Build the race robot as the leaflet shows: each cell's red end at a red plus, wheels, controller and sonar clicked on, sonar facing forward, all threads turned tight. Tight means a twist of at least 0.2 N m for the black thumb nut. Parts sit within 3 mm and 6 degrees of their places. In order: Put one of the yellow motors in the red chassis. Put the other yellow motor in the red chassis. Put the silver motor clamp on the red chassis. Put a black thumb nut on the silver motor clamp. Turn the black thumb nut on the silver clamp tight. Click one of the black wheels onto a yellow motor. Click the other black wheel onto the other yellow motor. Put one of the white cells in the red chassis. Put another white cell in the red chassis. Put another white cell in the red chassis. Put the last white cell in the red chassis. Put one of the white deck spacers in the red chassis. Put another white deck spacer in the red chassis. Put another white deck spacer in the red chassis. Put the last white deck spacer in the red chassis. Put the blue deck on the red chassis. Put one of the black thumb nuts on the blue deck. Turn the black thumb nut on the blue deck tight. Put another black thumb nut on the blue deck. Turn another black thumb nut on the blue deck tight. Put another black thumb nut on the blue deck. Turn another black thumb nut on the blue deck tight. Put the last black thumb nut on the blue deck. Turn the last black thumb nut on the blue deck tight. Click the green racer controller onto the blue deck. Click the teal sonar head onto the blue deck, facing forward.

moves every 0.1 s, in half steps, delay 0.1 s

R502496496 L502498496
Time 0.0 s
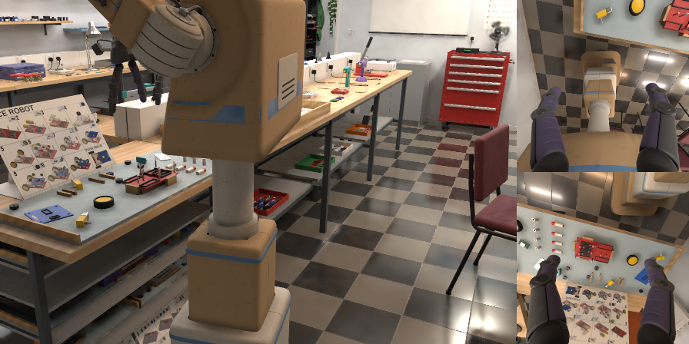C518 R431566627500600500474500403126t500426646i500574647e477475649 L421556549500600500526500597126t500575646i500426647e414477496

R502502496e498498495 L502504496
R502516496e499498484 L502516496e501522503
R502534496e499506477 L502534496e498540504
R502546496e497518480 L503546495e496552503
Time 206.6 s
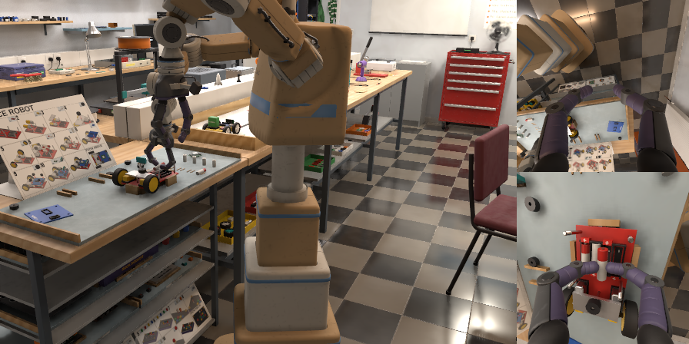C518 R416632651485596523587524457008t500487630i500511631e442536676 L452572525500600500442500418031t500524646i500477647e487490486

R503508504
R501506503500500500500
R500504500
R501502498497500501500
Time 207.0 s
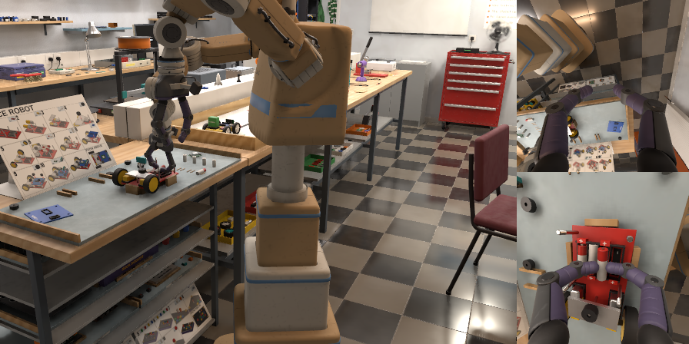C518 R416634651486596526587524457008t500487630i500511631e442537673 L452572525500600500442500418031t500524646i500477647e488490486

R501500498494498503500
R502500501486498509500
R503502504478500511500
R503504506479502510500
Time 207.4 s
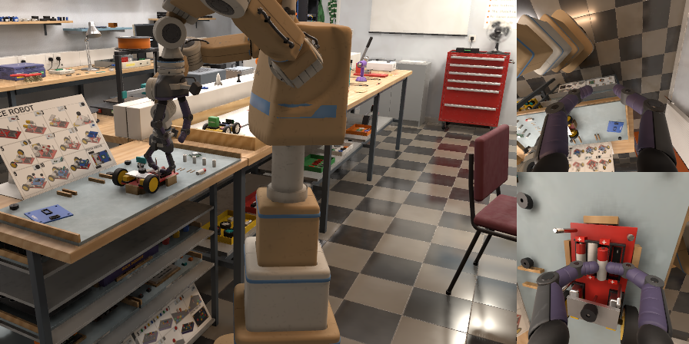C518 R416635650484596521587524457008t500487630i500511631e442538676 L452572525500600500442500418031t500524646i500477647e488490485

R504504505486500506500
R504500502493500505500
hold
hold
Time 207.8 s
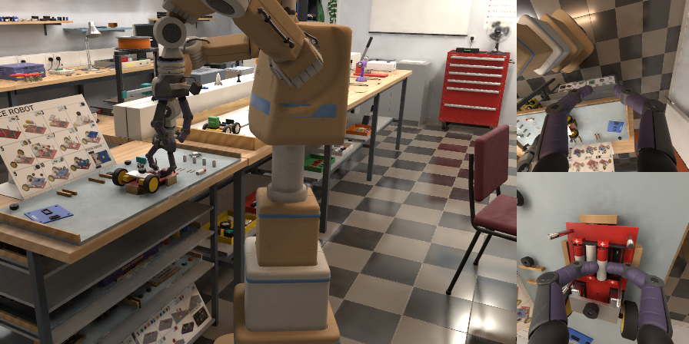C518 R416636651479597511585524454008t500486630i500511631e443538685 L452572525500600500442500418031t500524646i500477647e488490485

Rt500504498i500494497
Rt500501499i500498499
Rt500499500i500501500
Rt500497500i500504500
Rt500497500
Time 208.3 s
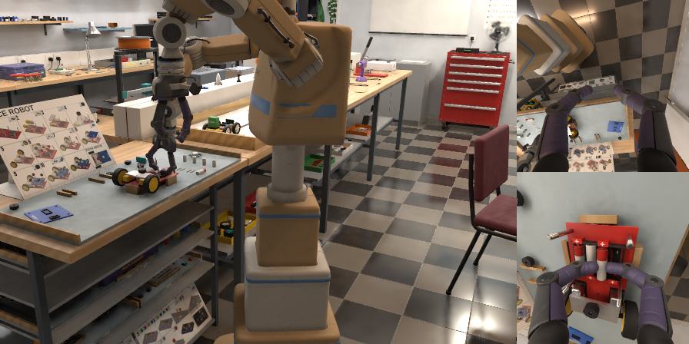C518 R416636651478597511585524453009t500486630i500511630e443538686 L452572525500600500442500418031t500524646i500477647e488490486

Rt500497500
Ri500503501
Ri500503501
R503498504t500499500i500503501
R503486504i500504501
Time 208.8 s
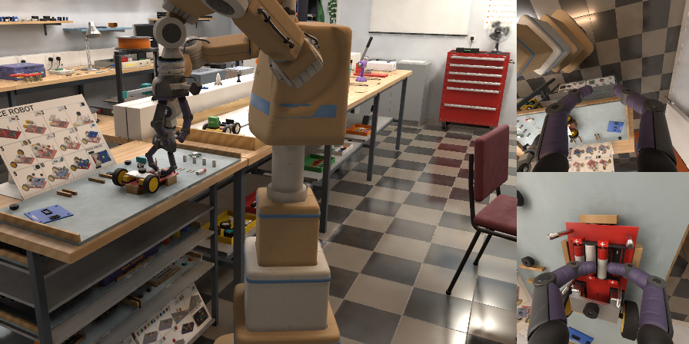C518 R416636651478597511585524453014t500483630i500513630e443538685 L452572525500600500442500418031t500524646i500477647e488490486

R502472501i500504502
R502456501t500501500i500502501
R504448502i500500501
R502448501i500499499
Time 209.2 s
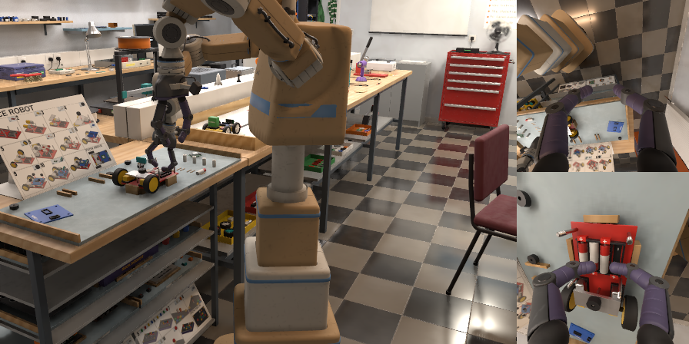C518 R416632651478597511585524453018t500482630i500517631e443535686 L452572525500600500442500418031t500524646i500477647e488490485

R502460501
R501474503
hold
hold
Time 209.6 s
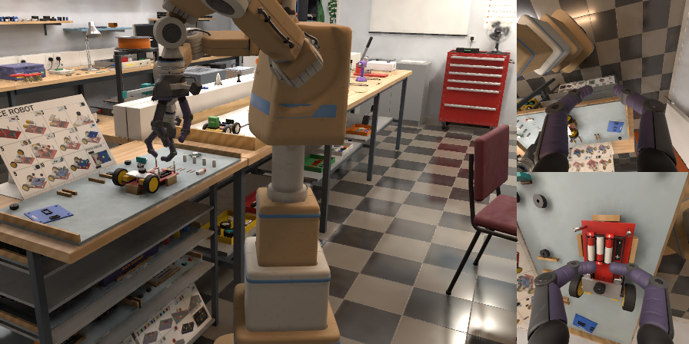C518 R416623651478597511585524453016t500483630i500516630e443530688 L452572525500600500442500418031t500524646i500477647e488490485

hold
R519488515497498496500t500498500i500502500e502482514
R540478532497498494500e508462533
R563476553495498488500e516464565
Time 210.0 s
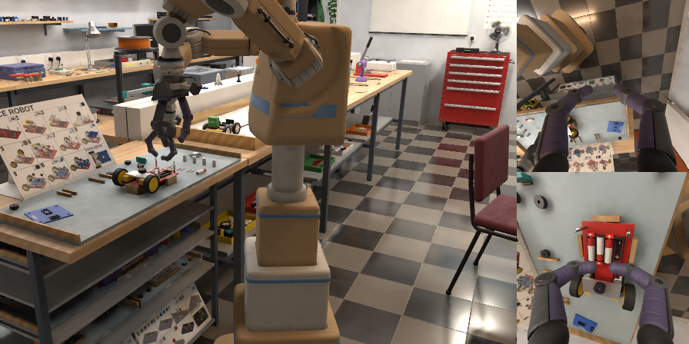C518 R417623652479597511585523454017t500483630i500516630e443529689 L452572525500600500442500418031t500524646i500477647e488490485

R580484566493498483500e525480583
R590494574490496479500e535492597
R588504573490496479500
R583524570491496482500
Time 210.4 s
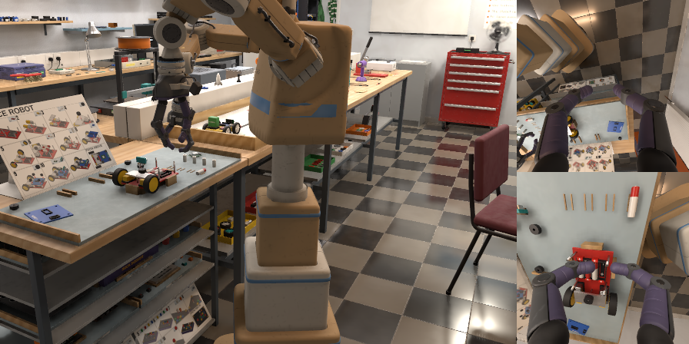C518 R432620663488599506588513455020t500481630i500518630e448523704 L452572525500600500442500418031t500524646i500477647e487490485

R573542560492498485500e543542574
R552548543497498489500
R534544526
R515524510499500497500
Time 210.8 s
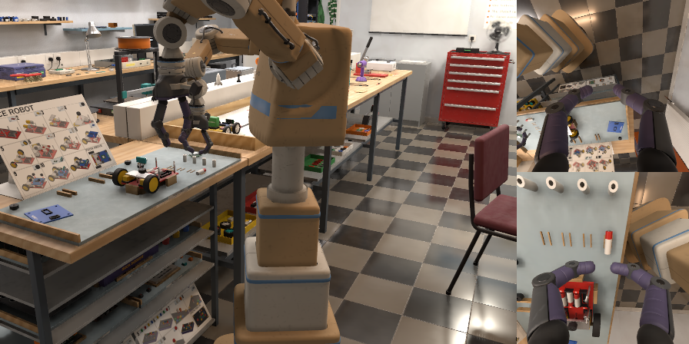C518 R446627675499600500590501456020t500481630i500518630e456530720 L452572525500600500442500418031t500524646i500477647e488491486

R505508503
hold
hold
hold
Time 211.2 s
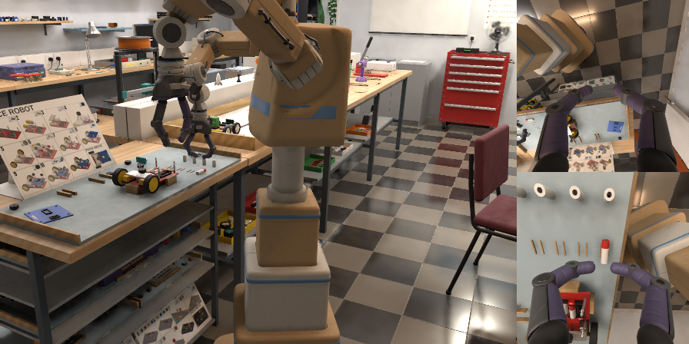C518 R448631677500600500590500456020t500481630i500518630e457532721 L452572525500600500442500418031t500524646i500477647e488491486

hold
R501496498
R502496496
hold
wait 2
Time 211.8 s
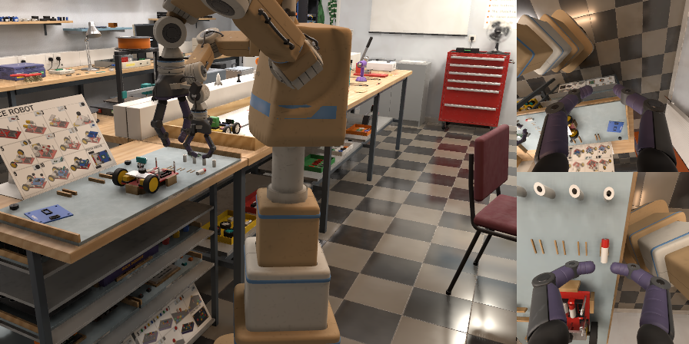C518 R448631676500600500590500456020t500481630i500518630e457532721 L452572525500600500442500418031t500524646i500477647e488491486

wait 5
R504520500
R507542499
R507552499
R505544498
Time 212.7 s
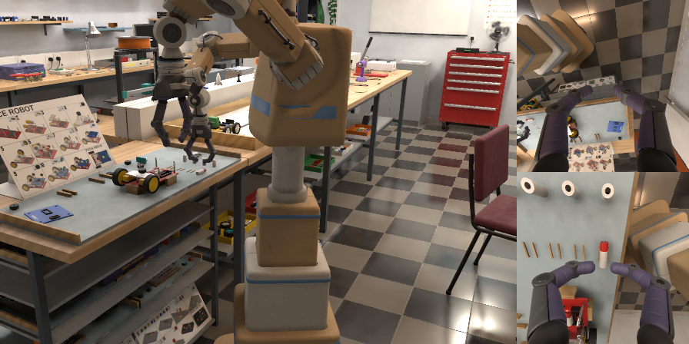C518 R449636676500600500590500456020t500481630i500518630e456535720 L452572525500600500442500418031t500524646i500477647e488491486

R504536500
R504530500
R503518499
hold
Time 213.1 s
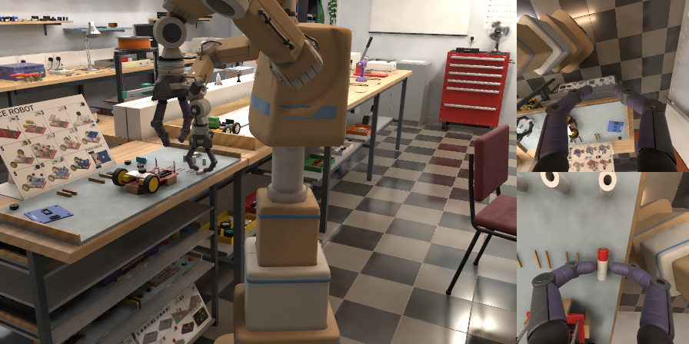C518 R449644676500600500590500456020t500481630i500518630e456541719 L452572525500600500442500418031t500524646i500477647e488491486

hold
R502496501500502500500
hold
hold
Rt500506500i500495500
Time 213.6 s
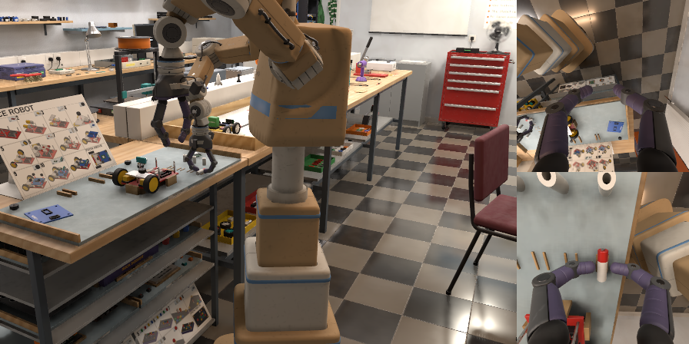C518 R449644676500600500589500455020t500481630i500518630e456541718 L452572525500600500442500418031t500524646i500477647e488491486

hold
hold
Rt500503500i500495500
Rt500498500i500495500
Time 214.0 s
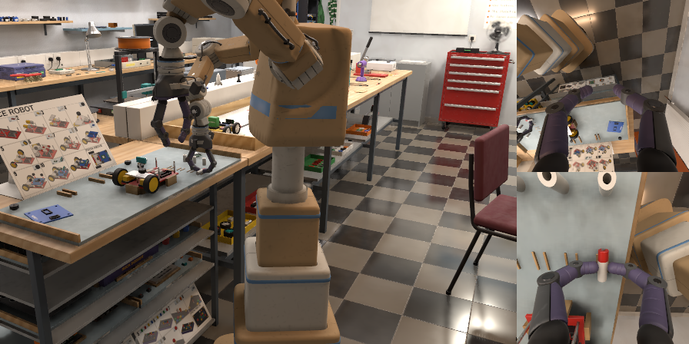C518 R449644676500600500589500455011t500486630i500514630e456541718 L452572525500600500442500418031t500524646i500477647e488491486

Rt500499500i500499500
Rt500501498i500497498
Rt500505497i500496496
R502496501i500494496
